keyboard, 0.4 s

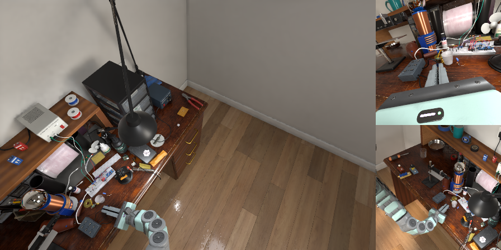R -403 959 88, -94 27 23, 24 2 97, 6. Base. Camera 979, 0 86 51, 100 0 0

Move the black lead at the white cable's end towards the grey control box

> s1 i3 q1 j8 x6
